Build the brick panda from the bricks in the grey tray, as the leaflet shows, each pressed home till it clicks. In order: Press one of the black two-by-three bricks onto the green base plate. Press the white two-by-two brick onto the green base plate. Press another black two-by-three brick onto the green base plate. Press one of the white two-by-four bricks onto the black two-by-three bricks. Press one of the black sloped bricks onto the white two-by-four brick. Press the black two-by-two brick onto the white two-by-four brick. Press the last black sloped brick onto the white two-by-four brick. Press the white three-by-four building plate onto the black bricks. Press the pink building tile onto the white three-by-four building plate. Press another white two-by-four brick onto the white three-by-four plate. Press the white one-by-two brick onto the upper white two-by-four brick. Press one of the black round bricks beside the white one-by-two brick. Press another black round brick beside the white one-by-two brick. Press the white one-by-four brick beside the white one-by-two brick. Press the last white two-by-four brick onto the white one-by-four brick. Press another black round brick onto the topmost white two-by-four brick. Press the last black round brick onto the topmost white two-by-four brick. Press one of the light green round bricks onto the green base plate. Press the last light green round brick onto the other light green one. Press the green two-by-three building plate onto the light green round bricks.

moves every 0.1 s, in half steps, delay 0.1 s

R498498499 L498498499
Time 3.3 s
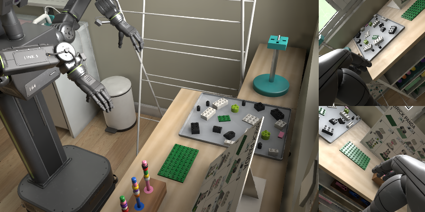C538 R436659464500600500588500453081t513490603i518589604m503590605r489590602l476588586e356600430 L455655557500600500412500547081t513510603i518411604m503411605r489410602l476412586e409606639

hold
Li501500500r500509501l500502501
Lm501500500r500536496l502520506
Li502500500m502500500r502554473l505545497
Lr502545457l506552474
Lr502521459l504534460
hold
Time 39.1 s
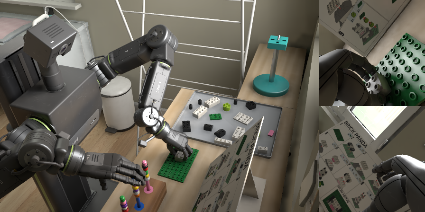C538 R468643367534594501594466502081t513490603i518589604m503590605r489590602l476588586e367645350 L503709445514598515409507541026t513481604i521443605m504442605r491464547l481465543e493628511

L499502504t500501500i500496500m499498500
L499500504t500501500i500496500m499497500
L499488504t500508500i500491500m500492500r500500501l501501502
L501472504t500515499i500484499m501486500r501503503l500501503
L502454513499510502500t500518499i499482500m502483500r500502505l501502504
L502448526497522503500t500512500i499488500r500501503l500500503e489474568
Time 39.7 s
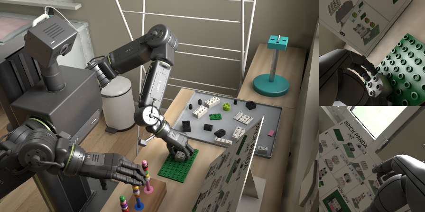C538 R468643367534594501594466502081t513490603i518589604m503590605r489590602l476588586e367645350 L503707445513598515409506541044t513489604i521433605m503433605r491465549l482466545e492627512

L505454540496534505500t499505500m502494500r500500502l500500502
L508464551495540507500r500500502
L510476556495544507500l500500501
L511482561495546507500r500500502e489532628
L511488561495546507500r500500502l501500501e489550628
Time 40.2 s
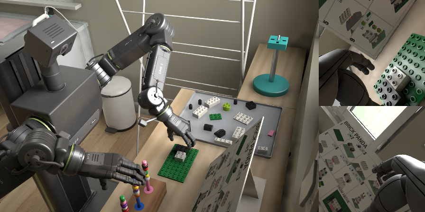C538 R468643367534594501594466502081t513490603i518589604m503590605r489590602l476588586e367645350 L504699453513599510420504560067t512500604i520421605m505421605r492466553l481466548e490624531

L511490561495546507500e484562624
L511492561497546508500e479568614
L510494563497546508500l500501501
L510498563497546508500
L511500561497546508500e469560578
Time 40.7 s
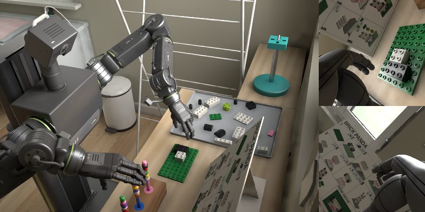C538 R468643367534594501594466502081t513490603i518589604m503590605r489590602l476588586e367645350 L506697464510599504442503582067t512500604i520421605m506421605r492466555l482466549e486636557

L511502561499546508500
L511504561502546507500
L513508560502546507500
L512512557502546507500
L509520552500544506500
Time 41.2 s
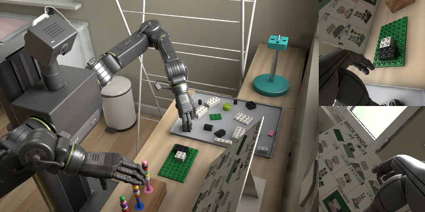C538 R468643367534594501594466502081t513490603i518589604m503590605r489590602l476588586e367645350 L509697478504600500475501597067t512500604i520421605m506421605r492466555l482467550e480647571

L507528547500540506500
L504530531501528504500
L500530517
L498520506502506501500
L499510502
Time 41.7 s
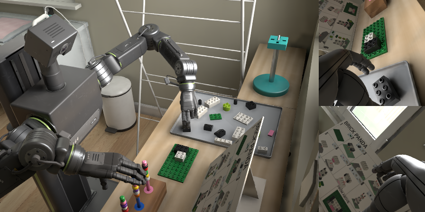C538 R468643367534594501594466502081t513490603i518589604m503590605r489590602l476588586e367645350 L510703486500600500500500600067t512500604i520421605m506421605r492466555l482467550e478653575

hold
hold
hold
hold
L500510500t501495500i500504500m500503500
L502520501500502500500t501493500i500506500m500505500
